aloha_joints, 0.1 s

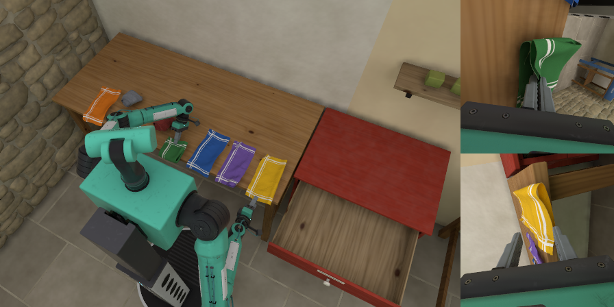R joints -37 17 -9 115 -67 -15 170, 394 -274 827, 95 0 -31, -31 0 -95, 49. L joints 51 30 -72 62 83 -108 -60, 524 274 827, -66 0 -75, -75 1 66, 2. Torso joints 765. Base. Camera -223 -525 2385, 45 27 -85, 47 -88 -4
[0.894, 0.530, -1.256, 1.076, 1.444, -1.886, -1.046, 0.02, -0.651, 0.300, -0.153, 2.001, -1.176, -0.258, 2.967, 0.45, 0.765, 0.000, 0.000, 0.000]

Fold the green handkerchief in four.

[0.894, 0.526, -1.257, 1.067, 1.445, -1.890, -1.050, 0.00, -0.651, 0.299, -0.152, 2.001, -1.177, -0.257, 2.967, 0.45, 0.765, 0.000, 0.000, 0.000]
